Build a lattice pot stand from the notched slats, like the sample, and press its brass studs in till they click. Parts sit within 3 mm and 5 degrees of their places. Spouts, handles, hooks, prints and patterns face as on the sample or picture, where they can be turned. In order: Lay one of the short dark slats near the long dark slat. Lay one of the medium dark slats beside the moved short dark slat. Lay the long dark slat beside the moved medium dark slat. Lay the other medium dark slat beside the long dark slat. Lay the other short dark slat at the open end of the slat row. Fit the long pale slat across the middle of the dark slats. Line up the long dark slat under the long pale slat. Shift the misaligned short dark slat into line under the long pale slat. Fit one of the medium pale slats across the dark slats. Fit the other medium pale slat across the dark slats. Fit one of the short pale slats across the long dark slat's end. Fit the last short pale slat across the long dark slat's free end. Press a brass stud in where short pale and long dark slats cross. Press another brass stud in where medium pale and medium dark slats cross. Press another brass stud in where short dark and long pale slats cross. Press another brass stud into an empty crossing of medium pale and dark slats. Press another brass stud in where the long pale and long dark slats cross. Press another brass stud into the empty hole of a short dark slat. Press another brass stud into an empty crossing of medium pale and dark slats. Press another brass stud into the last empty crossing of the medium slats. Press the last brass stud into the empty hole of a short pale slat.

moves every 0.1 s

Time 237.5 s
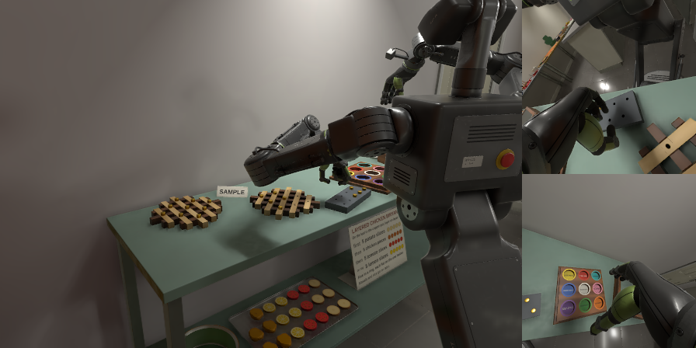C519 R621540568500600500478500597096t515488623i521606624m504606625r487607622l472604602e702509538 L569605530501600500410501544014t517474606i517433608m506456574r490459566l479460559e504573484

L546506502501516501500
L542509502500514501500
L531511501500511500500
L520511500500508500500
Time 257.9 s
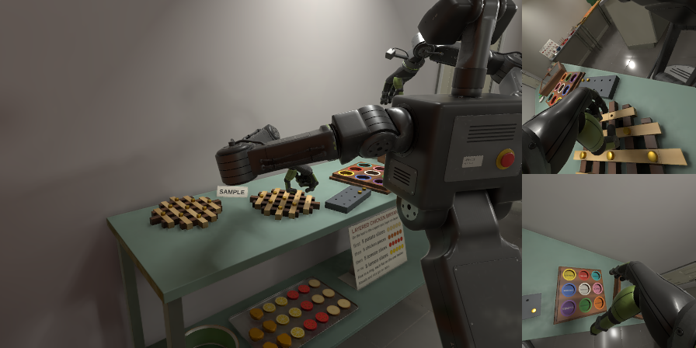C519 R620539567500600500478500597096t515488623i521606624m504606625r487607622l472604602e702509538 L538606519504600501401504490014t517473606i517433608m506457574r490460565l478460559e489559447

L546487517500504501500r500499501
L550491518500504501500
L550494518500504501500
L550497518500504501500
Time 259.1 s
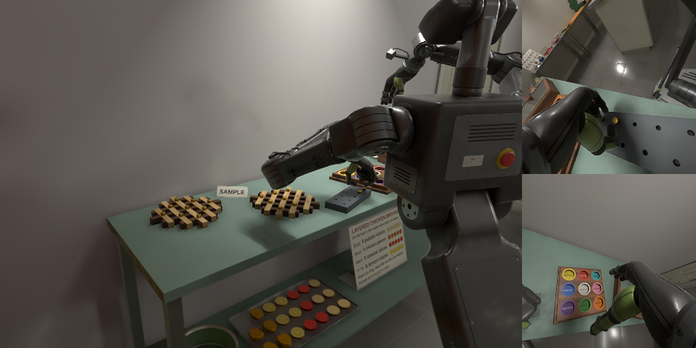C519 R621540568500600500478500597096t515488623i521606624m504606625r487607622l472604602e702508538 L592609539499600500400499506014t517473606i517433608m506457574r490460566l478461559e516579494

hold
L500500499
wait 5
L499499499
hold
hold
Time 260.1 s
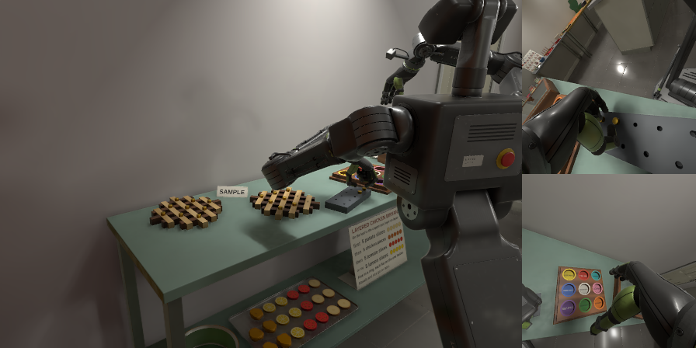C519 R621540568500600500478500597096t515488623i521606624m504606625r487607622l472604602e702509538 L592610540500600500400500507014t517473606i517433608m506457574r490460566l478461559e516580494

hold
L500503498
L501506498
L501509498
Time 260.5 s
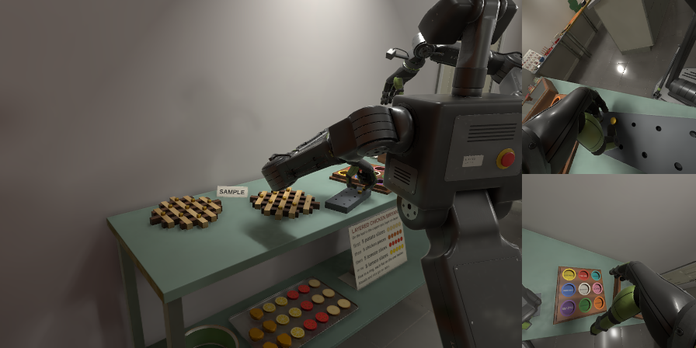C519 R621540568500600500478500597096t515488623i521606624m504606625r487607622l472604602e702509538 L593612539500600500400500506014t517473606i517433608m506457574r490460566l478461559e516580494

L500509499
L500507499
L500505499
hold
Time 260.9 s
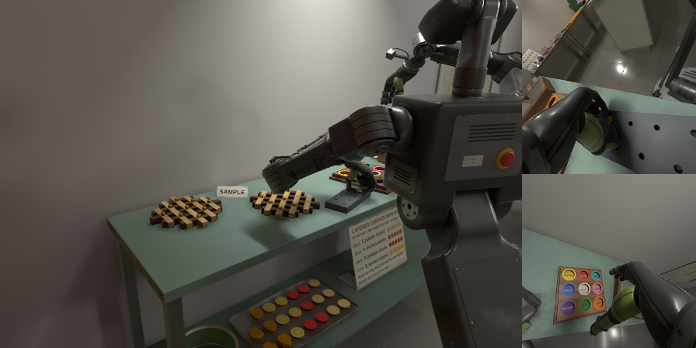C519 R621540568500600500478500597096t515488623i521606624m504606625r487607622l472604602e702509538 L593615539500600500400500507014t517473606i517433608m506457574r490460566l478461559e517582493

hold
Lt500495500i501505500
hold
Li501505500
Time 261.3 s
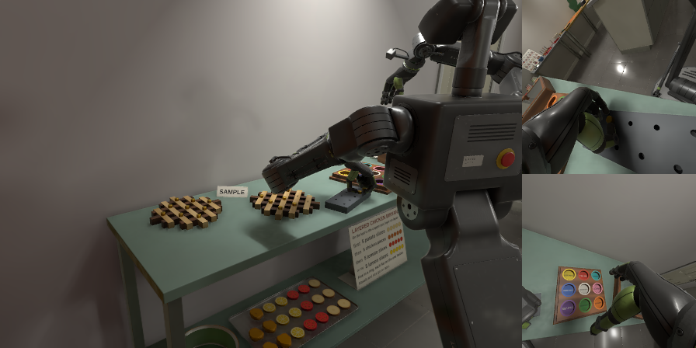C519 R621540568500600500478500597096t515488623i521606624m504606625r487607622l472604602e702509538 L592616539500600500400500506009t517470606i518436608m506457574r490460566l478461559e517582493

Lt500498500i500505500
Li500505500
Lt500503500i500505500
Li501505500
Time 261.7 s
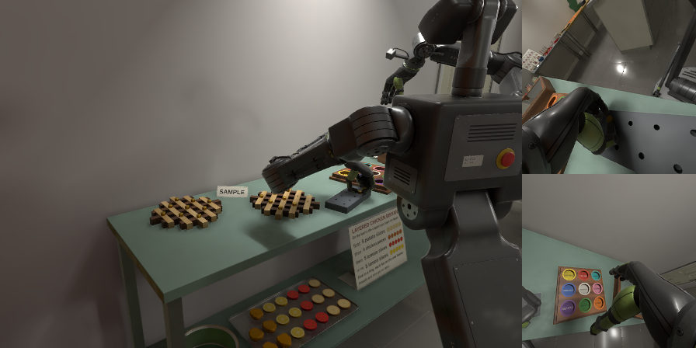C519 R621540568500600500478500597096t515488623i521606624m504606625r487607622l472604602e702509538 L592616539500600500400500506006t517470607i518442608m506457574r490460566l478461559e517582493

Lt500499499i500501499
Lt501493498i501503497m500500498r500500498l501500499
Lt501490497i501506496m500500497r500500497l501500497
L500498499t501491496i502508496m500500497r500500497
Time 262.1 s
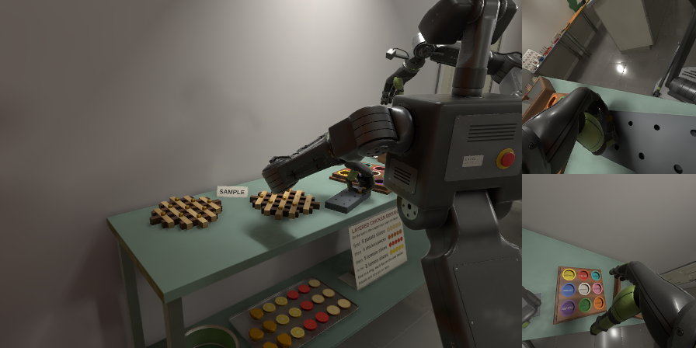C519 R621540568500600500478500597096t515488623i521606624m504606625r487607622l472604602e702509538 L592616539500600500400500506003t518467606i519443607m506456572r490460564l479461558e517582493

L500495499t501491496i502509495m500500497r500500497l501500497
L500491499i502510495m500500497r500500497
L501486499m500500497r500500497l500500498
L498482499m500500497r500500497l500500498
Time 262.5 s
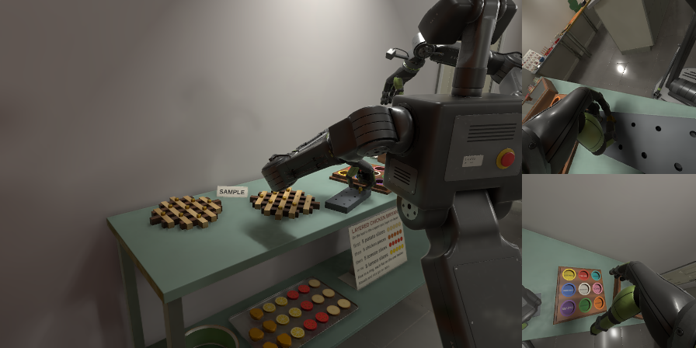C519 R621540568500600500478500597096t515488623i521606624m504606625r487607622l472604602e702509538 L592611539500600500400500506002t518466606i521443608m506456568r490460560l479460555e516581493

L486479498500499500500
L472480497500497499500m500500497r500499498l500499498
L459484496500496499500
L450489495500495499500
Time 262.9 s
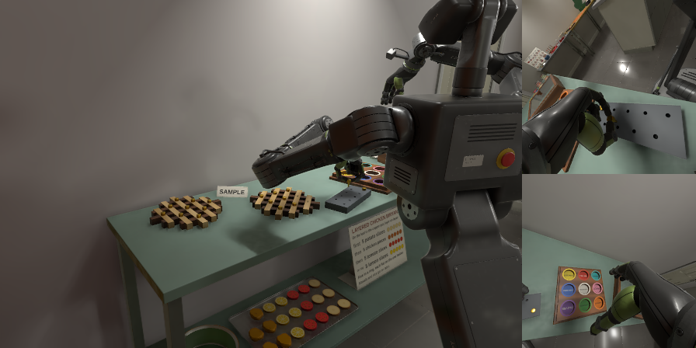C519 R621540568500600500478500597096t515488623i521606624m504606625r487607622l472604602e702509538 L581605539501600500400501503002t518466606i521443608m506456565r491459558l479460553e509576489

L446493494500495499500t501492496m500499498r499499499l500499499
L446496494500495499500
L446499495500495498500
L447502496500495499500r500499499l500499499
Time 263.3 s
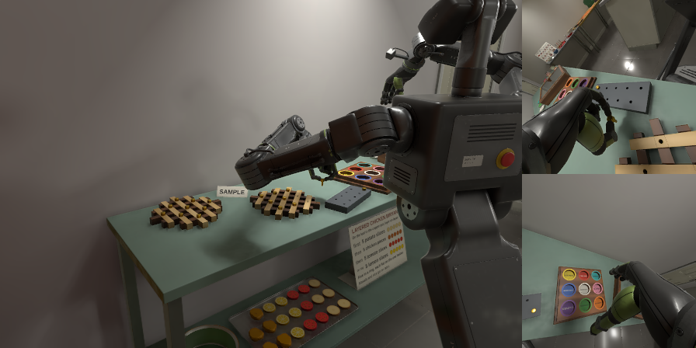C519 R621539567500600500478500597096t515488623i521606624m504606625r487607622l472604602e702509538 L555603537504600501400504494002t518466606i521443608m506455563r490458557l478459552e498572474

L451505496500495499500
L457508496500496499500
L468510497500497500500
L480511498
